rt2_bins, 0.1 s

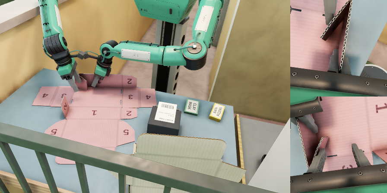R 630 -163 841, -15 26 -95, 87 50 0, 60. L 542 -137 803, 21 -35 -91, -87 -49 -1, 3. Base. Camera 1261 472 1461, -71 -32 -62, -45 89 6

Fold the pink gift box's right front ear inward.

0 141 125 132 125 128 128 71 128 128 128 128 128 128 255 128 128 128
